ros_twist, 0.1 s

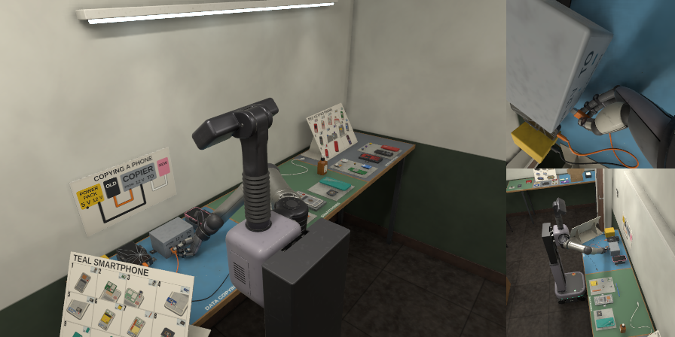R 543 -19 41, 40 92 -3, 4 -5 -100, 3, tips 12 30 104, 20 44 105, 5 46 105, -9 36 47. Base. Camera -450 508 917, 63 -64 -44, -72 -69 -5

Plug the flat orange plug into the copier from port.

twist: {linear: {x: 0.011, y: 0.000, z: 0.003}, angular: {x: 0.00, y: 0.00, z: 0.00}}
gripper: {position: 0.000}
thumb: {thumb_x: 0.000, thumb_y: 0.000, thumb_z: 0.000}
index: {index_x: 0.000, index_y: 0.000, index_z: 0.000}
middle: {middle_x: 0.000, middle_y: 0.000, middle_z: 0.000}
ring: {ring_x: 0.000, ring_y: 0.000, ring_z: 0.000}
cmd_vel: {linear: {x: 0.000, y: 0.000}, angular: {z: 0.00}}
